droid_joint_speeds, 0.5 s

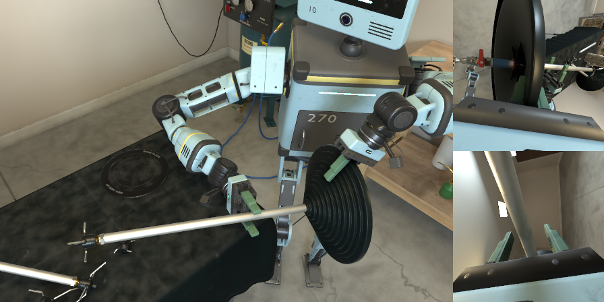R joints 47 71 -49 122 128 21 -155, 535 -268 213, 88 45 13, 15 -1 -99, 64. L joints 133 17 -97 96 -68 56 -82, 450 -81 299, 20 -51 -84, 26 -80 55, 15. Torso joints 491. Camera 1095 -303 959, -73 -5 -68, -7 100 1

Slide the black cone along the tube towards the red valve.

[-0.01, -0.03, 0.01, -0.03, -0.07, -0.09, 0.03, 0.57, -0.05, -0.23, 0.02, -0.28, 0.02, 0.02, -0.05, 1.00, 0.003]
